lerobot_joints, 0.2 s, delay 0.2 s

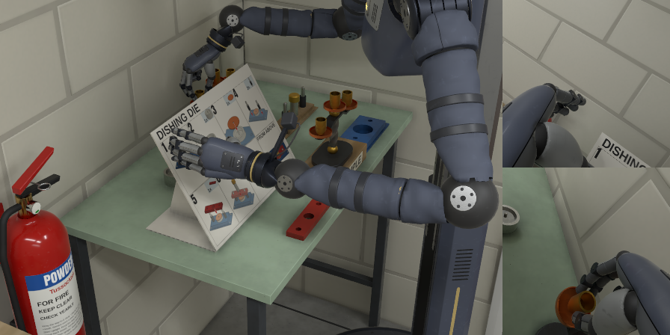R joints -1 38 6 93 51 -60 -21, 488 -417 142, 0 0 -100, 96 27 0, 20, tips 14 30 125, 24 65 126, 6 65 125, -10 40 63, -21 39 57. L joints -9 42 -23 113 19 7 82, 475 131 304, 36 -91 -18, -90 -29 -32, 96, tips 15 12 123, 21 -106 124, 4 -106 125, -13 -107 122, -28 -104 102. Torso joints 944. Base. Camera 451 1397 989, -5 -86 -51, -100 6 -2
{"right_j1.pos": -1.4, "right_j2.pos": 38.4, "right_j3.pos": 6.1, "right_j4.pos": 93.4, "right_j5.pos": 51.0, "right_j6.pos": -60.3, "right_j7.pos": -21.1, "right_grip.pos": 20, "right_thumb_x.pos": 13.8, "right_thumb_y.pos": 30.2, "right_thumb_z.pos": 124.5, "right_index_x.pos": 23.9, "right_index_y.pos": 64.9, "right_index_z.pos": 125.5, "right_middle_x.pos": 6.3, "right_middle_y.pos": 64.7, "right_middle_z.pos": 125.3, "right_ring_x.pos": -10.2, "right_ring_y.pos": 39.8, "right_ring_z.pos": 63.4, "right_little_x.pos": -21.1, "right_little_y.pos": 39.4, "right_little_z.pos": 57.1, "left_j1.pos": -9.1, "left_j2.pos": 41.5, "left_j3.pos": -22.7, "left_j4.pos": 113.3, "left_j5.pos": 19.3, "left_j6.pos": 7.0, "left_j7.pos": 82.3, "left_grip.pos": 100, "left_thumb_x.pos": 15.0, "left_thumb_y.pos": 12.0, "left_thumb_z.pos": 123.1, "left_index_x.pos": 21.1, "left_index_y.pos": -105.6, "left_index_z.pos": 124.2, "left_middle_x.pos": 4.0, "left_middle_y.pos": -106.2, "left_middle_z.pos": 125.3, "left_ring_x.pos": -12.6, "left_ring_y.pos": -106.9, "left_ring_z.pos": 121.5, "left_little_x.pos": -28.1, "left_little_y.pos": -104.4, "left_little_z.pos": 102.2, "t1.pos": 943.6, "forward.pos": 0.0, "left.pos": 0.0, "turn_left.pos": 0.0}

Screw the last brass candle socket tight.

{"right_j1.pos": 0.7, "right_j2.pos": 18.4, "right_j3.pos": 10.3, "right_j4.pos": 102.5, "right_j5.pos": 1.4, "right_j6.pos": -72.9, "right_j7.pos": 28.5, "right_grip.pos": 5, "right_thumb_x.pos": 16.9, "right_thumb_y.pos": 38.8, "right_thumb_z.pos": 122.1, "right_index_x.pos": 22.9, "right_index_y.pos": 59.3, "right_index_z.pos": 123.9, "right_middle_x.pos": 6.2, "right_middle_y.pos": 59.2, "right_middle_z.pos": 123.4, "right_ring_x.pos": -10.1, "right_ring_y.pos": 39.9, "right_ring_z.pos": 59.9, "right_little_x.pos": -20.5, "right_little_y.pos": 39.4, "right_little_z.pos": 54.4, "left_j1.pos": -9.1, "left_j2.pos": 41.5, "left_j3.pos": -22.7, "left_j4.pos": 113.4, "left_j5.pos": 19.3, "left_j6.pos": 6.9, "left_j7.pos": 82.3, "left_grip.pos": 100, "left_thumb_x.pos": 15.0, "left_thumb_y.pos": 12.0, "left_thumb_z.pos": 123.1, "left_index_x.pos": 21.1, "left_index_y.pos": -105.6, "left_index_z.pos": 124.2, "left_middle_x.pos": 4.0, "left_middle_y.pos": -106.2, "left_middle_z.pos": 125.3, "left_ring_x.pos": -12.6, "left_ring_y.pos": -106.9, "left_ring_z.pos": 121.5, "left_little_x.pos": -28.1, "left_little_y.pos": -104.4, "left_little_z.pos": 102.2, "t1.pos": 942.9, "forward.pos": -0.1, "left.pos": 0.0, "turn_left.pos": 0.0}
